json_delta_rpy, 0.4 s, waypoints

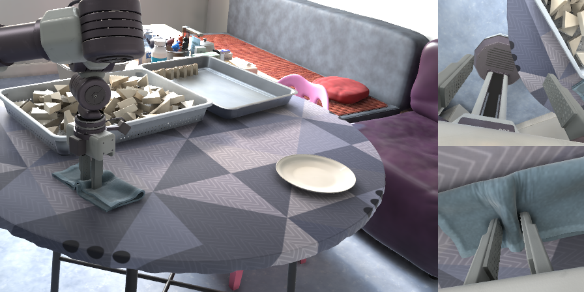R 226 -437 754, -1 0 -100, -44 -90 0, 27. L 377 -13 1018, 0 0 -100, 0 -100 0, 104. Camera -692 -863 1347, 89 14 -43, 20 -98 10

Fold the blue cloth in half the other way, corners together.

{"right": {"position": {"x": 0.2, "y": 0.0, "z": -5.9}, "rotation": {"roll": 0.1, "pitch": -0.1, "yaw": 0.1}, "grip": 0.15}, "left": {"position": {"x": 0.4, "y": -0.5, "z": 0.0}}}
